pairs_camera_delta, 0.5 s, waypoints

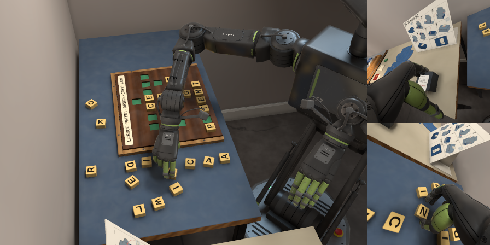R -39 146 1226, -1 70 71, -17 70 -69, 42, tips 15 18 124, 24 75 125, 7 76 125, -10 40 66, -21 39 60. L 310 159 963, -1 71 71, 67 -52 53, 96, tips 15 12 123, 21 -106 124, 4 -106 125, -13 -107 122, -28 -104 102. Base. Camera 1016, 0 -70 -71

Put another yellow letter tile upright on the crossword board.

R: position x=-2 y=+16 z=+13 rotation rx=+0.0 ry=+0.0 rz=+0.0 grip=-14 thumb thumb_x=+0 thumb_y=+7 thumb_z=+0 index index_x=+0 index_y=-8 index_z=+0 middle middle_x=+0 middle_y=-8 middle_z=+0 ring ring_x=+0 ring_y=+0 ring_z=-1 little little_x=+1 little_y=+0 little_z=+0 | L: position x=+0 y=+0 z=+0
